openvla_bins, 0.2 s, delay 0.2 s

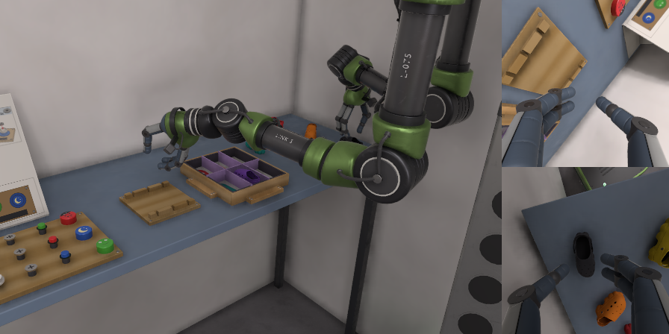R 322 -117 1522, -3 90 43, -85 20 -49, 45, tips 0 -32 146, 12 30 147, -12 31 147. L -222 -27 1129, -59 50 63, -75 -63 -20, 30, tips 0 24 145, 12 -23 147, -12 -23 147. Base. Camera 594, 4 -90 -42

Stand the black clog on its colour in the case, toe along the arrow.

128 133 130 128 128 128 66 128 129 127 128 128 128 128 127 128 128 128 128 128 128 128 59 128 128 128 128 128 128 128 128 128 128 128 128
